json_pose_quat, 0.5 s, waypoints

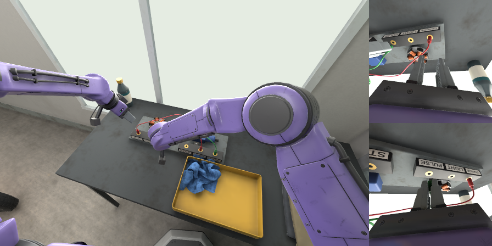R 528 131 803, 56 17 -81, -29 96 0, 9. L 565 278 882, 28 -19 -94, 56 83 0, 28. Base. Camera 128 6 1371, 65 4 -76, 7 -100 0
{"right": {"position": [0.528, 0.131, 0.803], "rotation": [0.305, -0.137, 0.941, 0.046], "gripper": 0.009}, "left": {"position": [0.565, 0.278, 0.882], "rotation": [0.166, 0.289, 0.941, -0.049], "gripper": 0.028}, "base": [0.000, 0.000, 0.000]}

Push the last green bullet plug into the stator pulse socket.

{"right": {"position": [0.529, 0.131, 0.781], "gripper": 0.000}}
